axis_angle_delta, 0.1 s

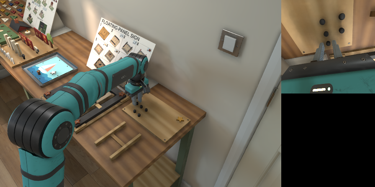R 537 -530 834, 0 0 -100, -35 94 0, 26. Base. Camera -246 -197 1642, 68 -31 -67, -41 -91 0

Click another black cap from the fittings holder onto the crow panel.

position: 0.0 0.0 -0.6; rotation: -0.82 -0.54 -0.17 0.1
base: 0.0 0.0 0.0
